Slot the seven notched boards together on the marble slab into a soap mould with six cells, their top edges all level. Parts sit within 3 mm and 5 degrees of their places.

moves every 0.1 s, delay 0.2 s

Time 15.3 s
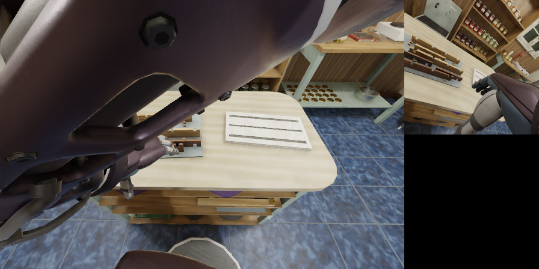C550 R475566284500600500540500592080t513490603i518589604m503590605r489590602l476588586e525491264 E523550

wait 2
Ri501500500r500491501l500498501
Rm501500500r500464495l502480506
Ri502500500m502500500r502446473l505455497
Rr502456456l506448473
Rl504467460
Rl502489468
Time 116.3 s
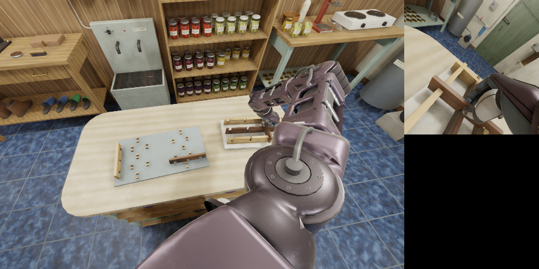C555 R580652371501600499600499507003t513530604i520546606m505545605r492534549l483532545e569559325 E456555

Rt501514495i498493497m500494497
R500499498t500505499i499497499m500498499
R500495498t500499500i500501500m500501500
R500490498t500497500i500503500m500503500
R499487499500500501500t500495500i500505500m500505500
R499487498t500491500i500511500m500511500r500500502l500500502
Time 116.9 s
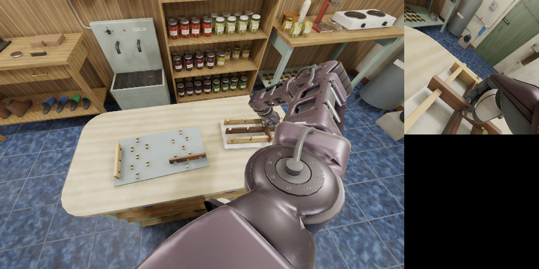C555 R580651371501600499600499507007t512528605i519547606m505547606r492534549l483532545e571558324 E456555

R497490495500500502500t500493500i500509500m500509500
R496494491500501502500t500497500r500501504l500500502
R495497489500501503500i501501500m500501500
R495499488500500503500t500501500r500501503l500500501
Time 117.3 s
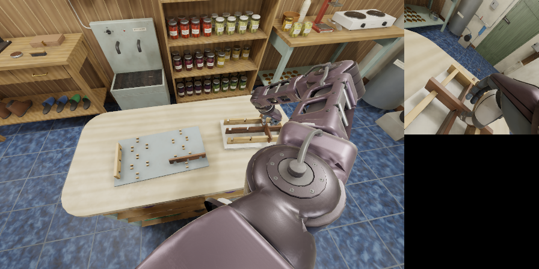C555 R579647369498600499600502507024t512520605i519557606m505557605r492534552l482532547e575556321 E456555

R494499487500500503500r500500502l500500501
R494499487l500500502
R495500487500501502500
R495501488
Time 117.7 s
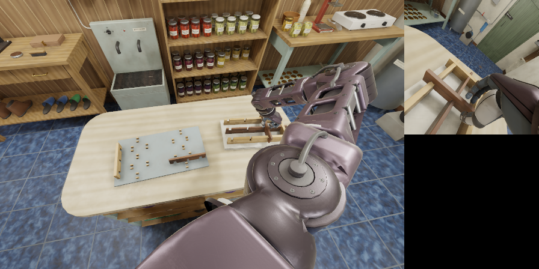C555 R577647364495600499600505506023t512521605i520557606m505557605r492534555l482532548e578555318 E456555

R495503490
R496505492
R497509495
R499511498
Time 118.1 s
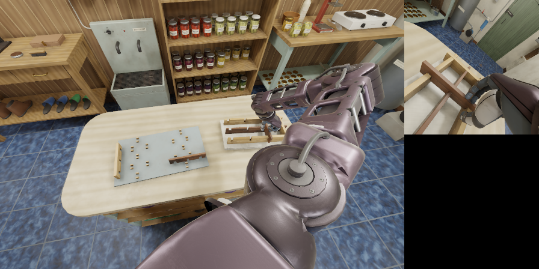C555 R576648360493600499600507506023t512521605i520557606m505557605r492534555l482532549e579555317 E456555

R500512499m500501500
R499511500
hold
R498504499
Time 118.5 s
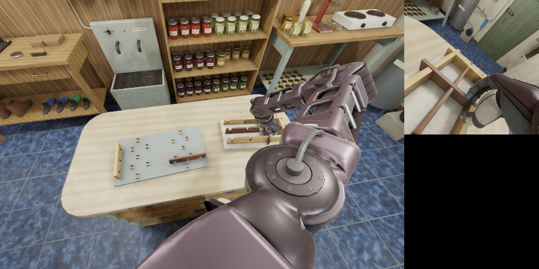C555 R576652360494600499600506506022t512521605i520556605m505556605r492534555l482532549e577556320 E456555

Ri499501500
hold
hold
R497493499i500502501
R493483497
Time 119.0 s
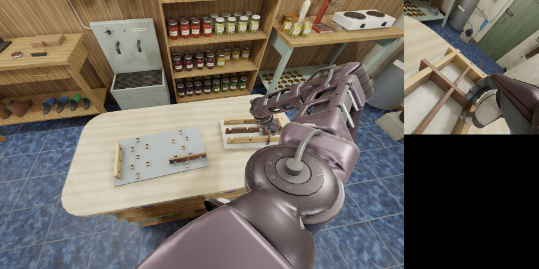C555 R576652360494600500600506506022t512521605i520556605m505556605r492534555l482532549e576556320 E456555

R481476494500499501500
R468476489500496501500i500499500
R463484488501490500500
R462492488501485500500
